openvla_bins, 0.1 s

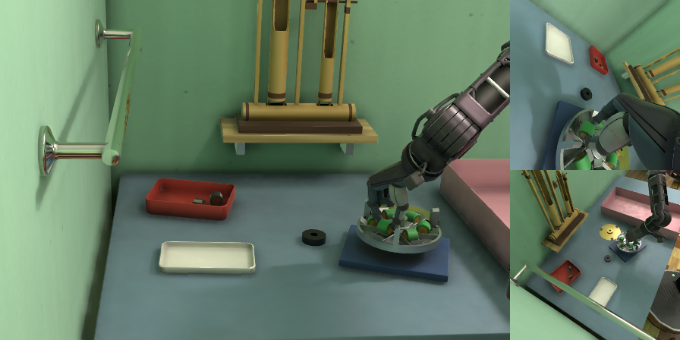R 209 81 1206, 7 88 46, -71 -28 64, 6, tips 13 26 104, 13 51 105, 5 38 53, -9 36 47, -18 35 42. Base. Camera 1373, 4 -93 -36

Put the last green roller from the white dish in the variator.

128 130 128 128 128 128 0 128 128 128 128 128 128 128 128 128 128 128 128 128 128 128 128 128 128
